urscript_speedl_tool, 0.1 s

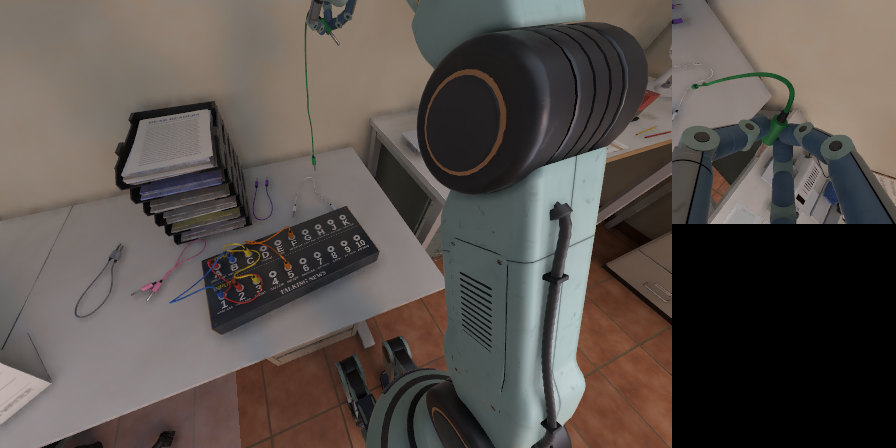R -14 107 636, -12 70 70, 71 -43 55, 6, tips 0 -22 146, 4 2 146, -6 2 148. Base. Camera 1394, 0 79 62, 100 0 0

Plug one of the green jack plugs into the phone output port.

speedl(in_tool([0.000, 0.000, 0.000, 0.00, 0.00, 0.00]), a=5)
rq_move(229)
set_thumb([0.000, 0.000, 0.000])
set_index([0.000, 0.000, 0.000])
set_middle([0.000, 0.000, 0.000])
set_base([0.000, 0.000, 0.00])
